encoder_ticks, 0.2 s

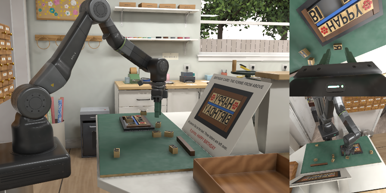R joints -9 44 76 0 60 -131, 614 21 74, 0 0 -100, 65 76 0, 46. Torso joints 482. Camera -27 -1054 355, 46 87 -16, 88 -47 0
1946,2554,2914,2046,2726,562,46,482

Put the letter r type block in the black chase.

1946,2556,2917,2048,2717,554,46,482
